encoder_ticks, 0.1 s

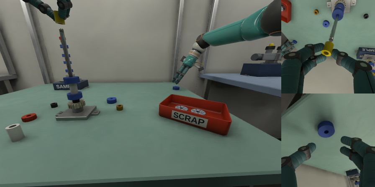R joints 93 66 -58 36 112 -78 -148, 681 -426 56, 25 41 -88, -73 67 11, 48, tips 0 -33 145, 12 33 146, -12 32 146. L joints 151 71 -100 109 -68 58 133, 527 67 278, 34 -36 -87, 44 88 -19, 9, tips 0 13 145, 12 -15 147, -12 -11 145. Torso joints 377. Base. Head -19 18. Camera 183 -30 164, 90 -31 -30, -32 -95 0
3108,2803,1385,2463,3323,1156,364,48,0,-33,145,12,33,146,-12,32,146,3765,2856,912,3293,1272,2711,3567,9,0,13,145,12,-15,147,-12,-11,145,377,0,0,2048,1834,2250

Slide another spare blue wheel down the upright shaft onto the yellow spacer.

3104,2802,1386,2467,3322,1163,371,48,0,-33,145,12,33,146,-12,32,146,3764,2856,911,3292,1273,2711,3565,0,0,8,143,12,-7,144,-12,-10,144,377,0,0,2048,1836,2250
